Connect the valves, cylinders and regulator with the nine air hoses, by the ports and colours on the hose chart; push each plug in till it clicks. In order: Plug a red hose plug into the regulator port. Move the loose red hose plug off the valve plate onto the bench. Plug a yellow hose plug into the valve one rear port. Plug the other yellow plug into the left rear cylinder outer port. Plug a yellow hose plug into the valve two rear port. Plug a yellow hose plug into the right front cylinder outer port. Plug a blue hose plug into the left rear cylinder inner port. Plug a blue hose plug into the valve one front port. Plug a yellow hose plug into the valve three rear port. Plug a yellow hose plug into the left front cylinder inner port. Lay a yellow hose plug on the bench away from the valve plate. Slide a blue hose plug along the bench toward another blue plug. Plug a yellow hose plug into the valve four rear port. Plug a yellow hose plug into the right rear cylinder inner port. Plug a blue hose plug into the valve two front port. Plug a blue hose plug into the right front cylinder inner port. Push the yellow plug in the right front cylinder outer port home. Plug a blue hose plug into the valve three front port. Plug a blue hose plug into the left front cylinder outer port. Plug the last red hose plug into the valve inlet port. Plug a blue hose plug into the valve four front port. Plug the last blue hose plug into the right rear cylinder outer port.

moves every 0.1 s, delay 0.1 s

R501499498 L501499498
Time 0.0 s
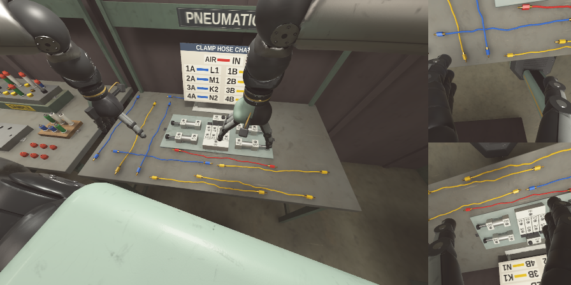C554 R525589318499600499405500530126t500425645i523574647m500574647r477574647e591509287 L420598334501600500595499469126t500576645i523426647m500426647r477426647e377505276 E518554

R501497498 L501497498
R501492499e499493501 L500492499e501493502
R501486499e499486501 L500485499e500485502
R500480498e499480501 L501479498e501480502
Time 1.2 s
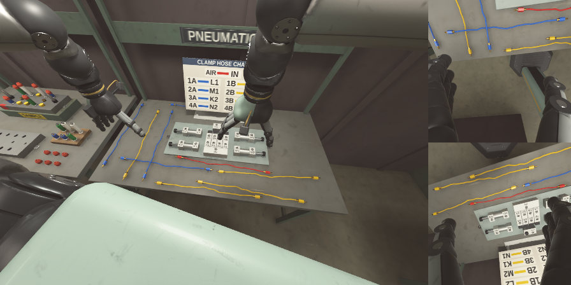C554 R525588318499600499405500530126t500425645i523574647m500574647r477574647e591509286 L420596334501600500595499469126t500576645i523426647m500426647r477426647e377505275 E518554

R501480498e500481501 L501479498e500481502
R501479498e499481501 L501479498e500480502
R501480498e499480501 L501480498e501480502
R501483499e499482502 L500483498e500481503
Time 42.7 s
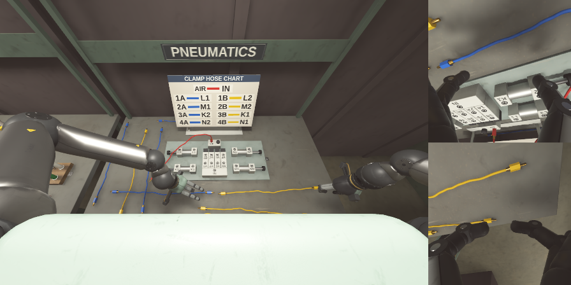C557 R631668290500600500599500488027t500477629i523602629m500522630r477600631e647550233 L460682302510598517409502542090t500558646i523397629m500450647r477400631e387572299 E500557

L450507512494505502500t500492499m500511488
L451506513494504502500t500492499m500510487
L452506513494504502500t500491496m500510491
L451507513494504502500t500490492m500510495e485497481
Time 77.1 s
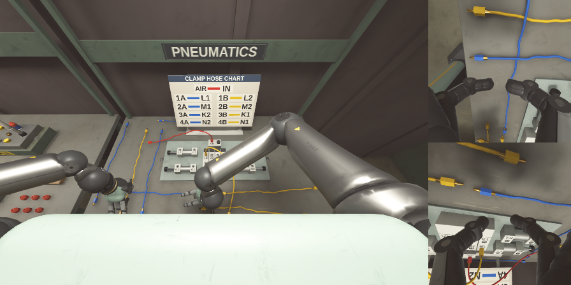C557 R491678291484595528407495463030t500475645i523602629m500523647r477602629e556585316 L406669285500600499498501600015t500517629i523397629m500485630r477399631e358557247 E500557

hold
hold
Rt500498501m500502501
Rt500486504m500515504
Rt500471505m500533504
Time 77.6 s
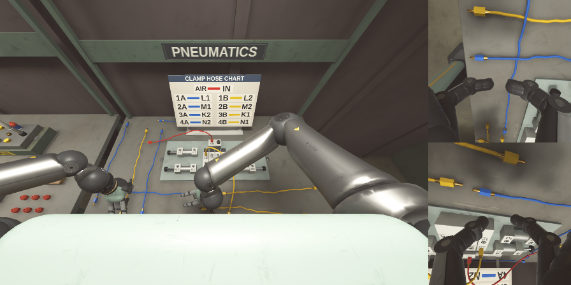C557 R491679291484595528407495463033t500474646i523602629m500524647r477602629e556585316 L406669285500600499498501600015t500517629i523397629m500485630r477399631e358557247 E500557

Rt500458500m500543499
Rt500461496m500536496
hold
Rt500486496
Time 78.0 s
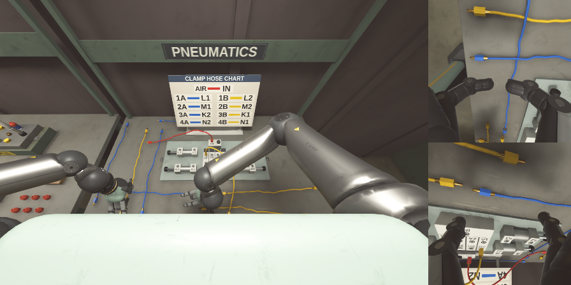C557 R491679291484595528407496463122t500431647i523602629m500571648r477602629e556585316 L406669285500600499498501600015t500517629i523397629m500485630r477399631e358557247 E500557

hold
hold
Lt500502503m500498503
Lt500514512m500486511
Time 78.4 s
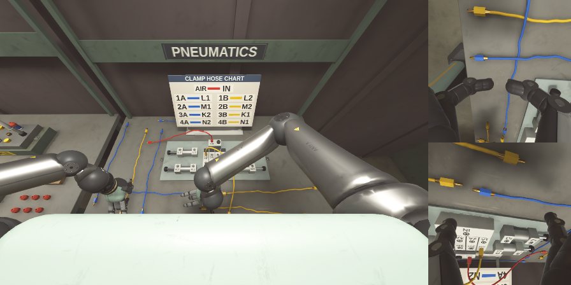C557 R491679291484595528407496463126t500426645i523602629m500573647r477602629e556585316 L406669285500600499498501600015t500517629i523397629m500484631r477399631e358557247 E500557

Lt500533518m500465517
Lt500548514m500452513
Lt500544506m500457505
Lt500528500m500473499
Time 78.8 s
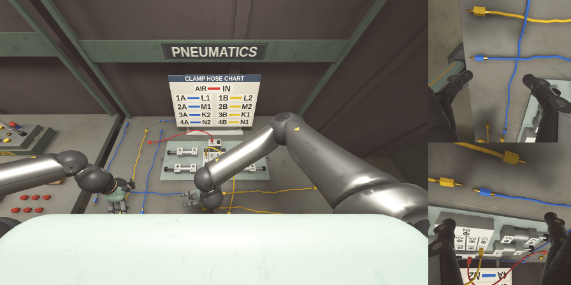C557 R491679291484595528407496463126t500424645i523602629m500573647r477602629e556585316 L406669285500600499498501600090t500552648i523397629m500444649r477399631e358557247 E500557

Lt500516497
hold
hold
R518506488494511501500t500504500m500497500 L511496500498488496500t500499499m500504500r500498498
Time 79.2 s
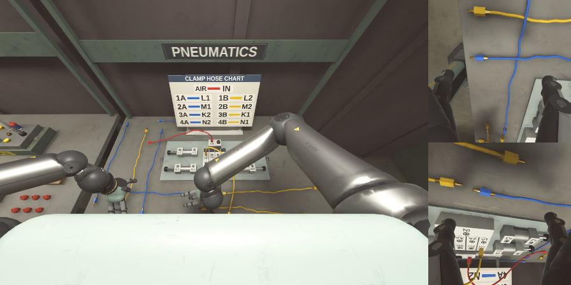C557 R491679291484595528407496463126t500424645i523602629m500573647r477602629e556585316 L406669285500600499498501600126t500574646i523397629m500426647r477399631e358557247 E500557

R535512477488521502500t500507500m500494500 L522492501495477493500t500494499m500507499
R542515473485525502500t500510500m500491500e541513492 L526490502493473493500t500491499m500510499
R542514474485526501500t500511500m500490500 L526490501492472493500t500490499m500510499
R541515473485526500500t500509500m500490500 L525491501491472493500t500491500m500510500e501498511
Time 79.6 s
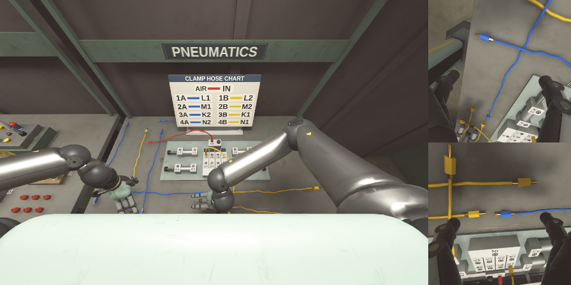C557 R505684282489598515401490494115t500433645i523602629m500565647r477602629e567590314 L415666286511599493466510594114t500567645i523397629m500435647r477400631e358557250 E500557

R536513475486524499500t500508499m500490499 L524491501490473493500t500492500m500510500
R524508483491515499500t500506499m500490499 L524491502490472494500t500493500m500511500
R509503493t500506500m500490500 L525492501489472495500t500494500m500511500
Rt500507500m500490499 L525491502488473495500t500493500m500511500
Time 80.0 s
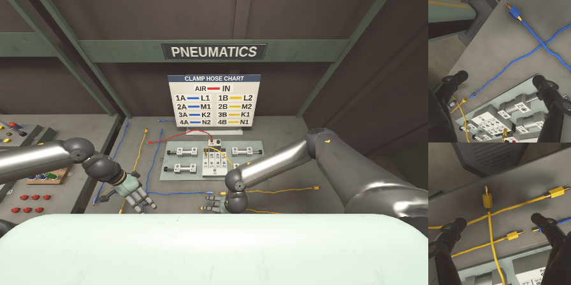C557 R517688273493600502403493524093t500442645i523602629m500552646r477602629e583594309 L425663287525596486433528569092t500558645i523397629m500448647r477400631e359557254 E500557

R500500500500500500500t500508500m500489495 L525491501486474495500t500493500m500511500
R500499500t500508500m500488490 L526491501485474496500t500492500m500512500
Rt500508499m500489487 L525491501485475497500t500491499m500512500
Rt500508496m500490489 L526491501484475497500t500491499m500512500
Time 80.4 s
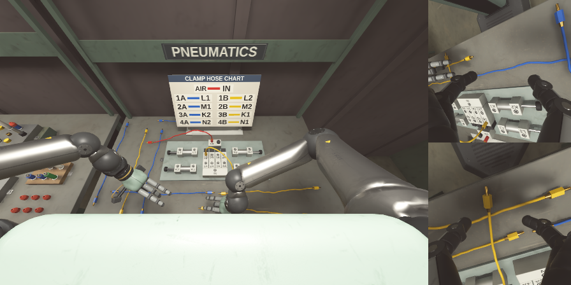C557 R517688273493600502403493524070t500450645i523602629m500537640r477602629e584594308 L437659288539590479416544531071t500551645i523397629m500461647r477400631e361558259 E500557

Rt500509493m500490493 L526492501484476497500t500491500m500512500
Rt500509490m500490497 L526492501482476498500t500491500m500510500
Rt500509488m500490499 L525491502481476499500t500491500m500505500e506503515
Rt500510490m500490500 L525491502481477499500t500490500m500504500
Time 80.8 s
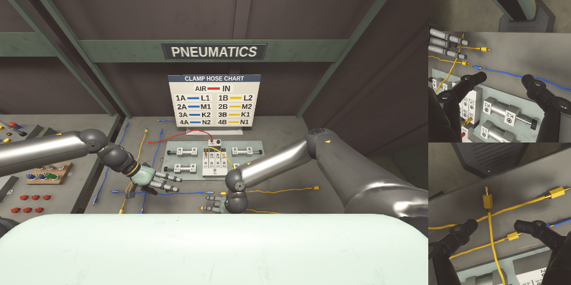C557 R517688273493600502403493524046t500461637i523602629m500525631r477602629e584594308 L447655289551581472414550487049t500541645i523397629m500474647r477400631e362560264 E500557

Rt500509494m500495500 L525491501480478499500t500489500m500502500
Rt500508497m500495500 L526492500479479500500t500488500
Rt500506500 L524492501480481500500t500496499i500501501m500507498r500498498
Rt500506501 L515495500488488500500t500487496i500504504m500522492r500501500
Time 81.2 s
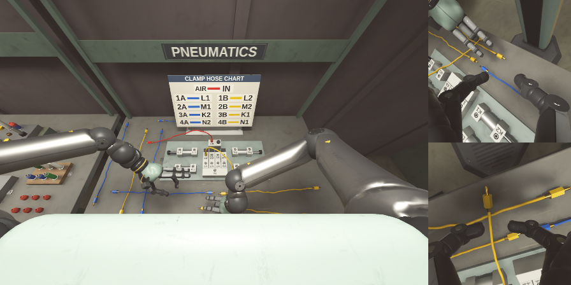C557 R517688273493600502403493524028t500472628i523602629m500518631r477602629e584594308 L458651290562571467426540446034t500529645i523397629m500477647r477400631e364563269 E500557

Rt500506501 L505498500496496500500t500498500i500500499m500499500r500497497
Rt500505500m500499500 Lt500497500i500500499m500499501r500497497
Rt500505499 Lt500501502i500498498m500488504r500496496
Rt500505499 Lt500500501r500496496
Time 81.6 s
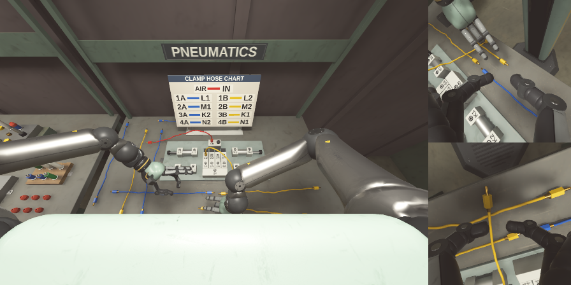C557 R517688273493600502403493524020t500478629i523602629m500516630r477602629e584594308 L461650290565568465430536439024t500525644i523399630m500483645r477402633e365564271 E500557

R502505494t500500499m500499500
R503518483500502500500t500504498i500498502m500493497r500498502 Lr500493494
R504526476500503500500t500502500i500501500m500500501r500501500
R504523479t500502500i500500501m500497499r500500501e501515489 Lr500496496
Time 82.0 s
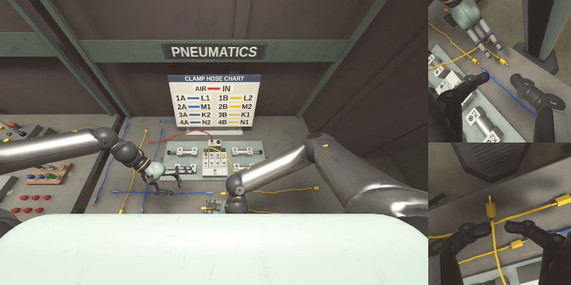C557 R518694268493600502404493525014t500481628i523602630m500512629r477602630e584597306 L461651290565568466430536439029t500525645i523398629m500478647r477400631e365564270 E500557

R503518485500501500500t500501501i500501500m500503501r500501499e501509493 Lr500499499
R501514493e502506495
R501512497m500503501e502504496
R501511499e502502498
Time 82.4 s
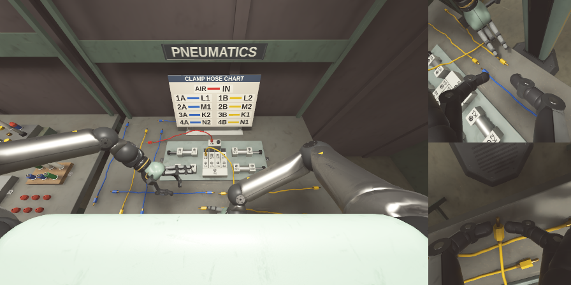C557 R518702264494600502404494527014t500482629i523602630m500514630r477602629e584603302 L460651290565568466430536439030t500525645i523398629m500477647r477397629e365564271 E500557

R501509499
hold
hold
hold
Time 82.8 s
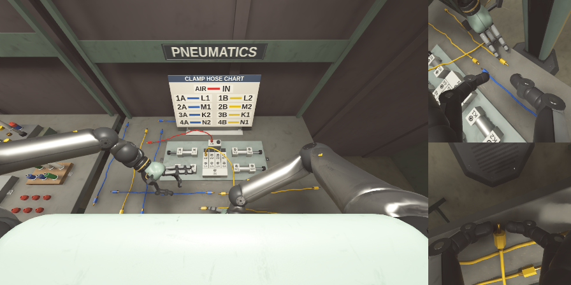C557 R519705263494600502404493527015t500482629i523602629m500515631r477603629e584604301 L460651290565568466430536439030t500525645i523398629m500477647r477397629e365564271 E500557

Lr500503502
Lr500512509
Lr500518513
Lr500518512
Lr500519510
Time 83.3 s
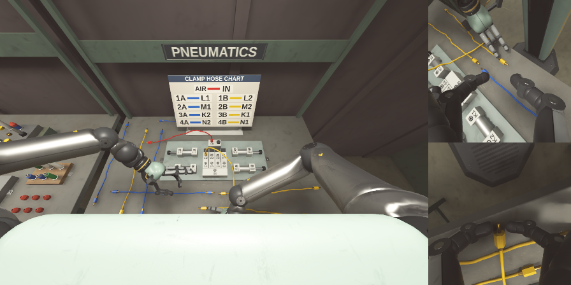C557 R519705263494600502404493527015t500482629i523602629m500515631r477603629e584604301 L460651290565568466430536439030t500525645i523398629m500477647r477410639e365564271 E500557

Lr500519509
Lr500516506
Lr500513504
Lr500509502
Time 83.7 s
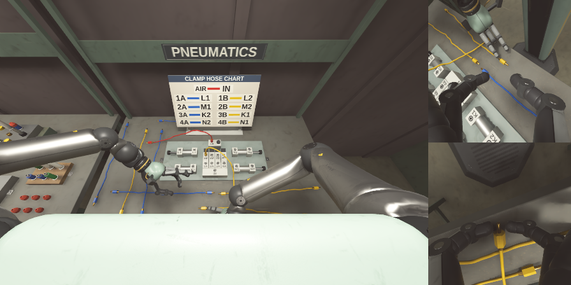C557 R519705263494600502404493527015t500482629i523602629m500515631r477603629e584604301 L460651290565568466430536439030t500525645i523398629m500477647r477431649e365564271 E500557

Lr500508501
Lr500507501
Lr500507500
Rt500502500m500498500 Lr500507500
Rt500506500m500495500 Lr500506500
Rm500495500 Lr500507499
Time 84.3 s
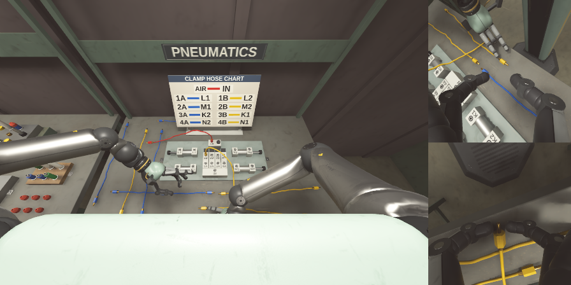C557 R519705263494600502404493527015t500483629i523602629m500515631r477603629e584604301 L460651290565568466430536439030t500525645i523398629m500477647r477445650e365564271 E500557

Rm500495500 Lr500506499
Rt500504500m500495500 Lr500506499
Rm500495500 Lr500506498
Rt500504500m500495500 Lr500506498
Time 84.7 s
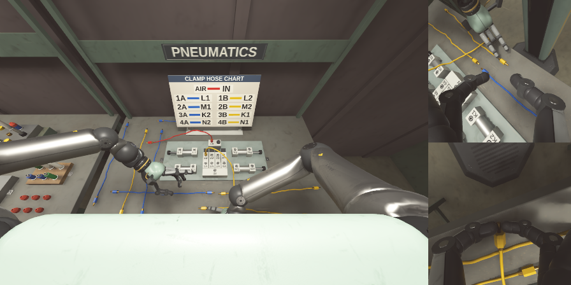C557 R519705263494600502404493527003t500488629i523602629m500509631r477603629e584604301 L460651290565568466430536439030t500525645i523398629m500477647r477453650e365564271 E500557

Rt500502497i500499501m500494496r500499501 Lr500506498
Rt500510492i500495504m500483487r500495504 Lr500505498
Rt500512490i500494505m500479483r500494505
R501498499i500494505m500481486r500494505
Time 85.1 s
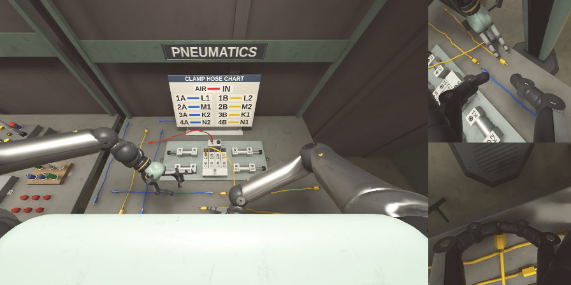C557 R519705263494600502404493527000t500489629i523601630m500507630r477601630e584604301 L460651290565568466430536439030t500525645i523398629m500477647r477460647e365564271 E500557

R501490499t500513491i500494505m500479484r500494505
R499480500501498501500t500514491i500494505m500478484r500494505
R493474503503493502500i500493505m500477483r500493505
R487474506505487502500t500515490i500496502m500477482r500496503
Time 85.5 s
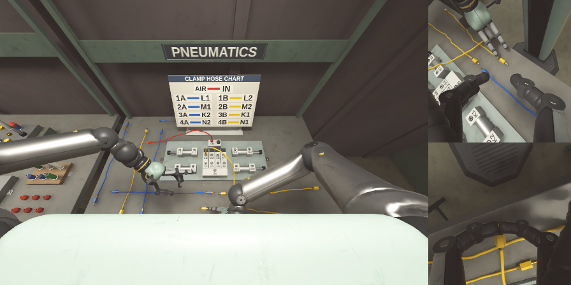C557 R518700264493600502404492525000t500490628i523594636m500507630r477595636e584602302 L460651290565568466430536439030t500525645i523398629m500477647r477462646e365564271 E500557

R480476509507480503500e479487516 L501499499
R476479511508475503500t500515489i500497501m500476480r500498501e477484518 L502500498
R475480512509473503500t500516488i500494503m500475479r500499501e476484516 L508502495
R474480512511473503500i500493504r500498501e477484515 L515504491
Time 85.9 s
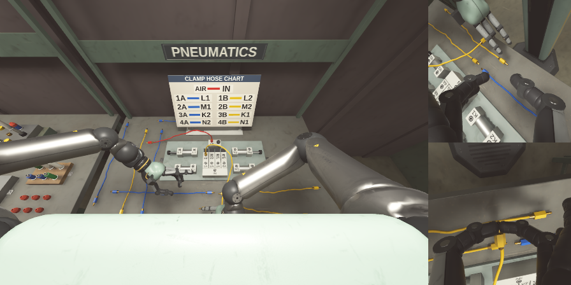C557 R510690268486599509401487497000t500490629i523589639m500506631r477590639e577597308 L461651290565568466430536439030t500525645i523398629m500477647r477462646e365564271 E500557

R474480512512473503500m500474478r500498501e476483514 L519505489
R474480512512474502500t500517487i500496502m500474477e476482513 L520505489
R474480512512474501500i500497502m500473477r500497502e475481512 L519505488
R474480512513474501500i500497501m500473476r500496502e476480510 L518505490
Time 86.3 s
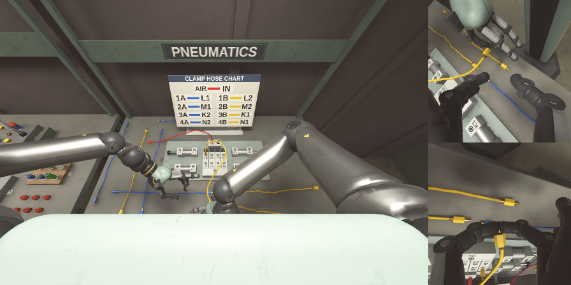C557 R498681274477596517411487456000t500490629i523582643m500506631r477588640e566590314 L468653286564568465429535439030t500525645i523398629m500477647r477462646e367567274 E500557

R474481512514475500500t500518486i500497501m500472475e476480510 L518505490
R476482511513477500500e478479508 L517504490
R486488507508485500500i500499501r500497502 L511502493
R496495502r500496502 L505501497
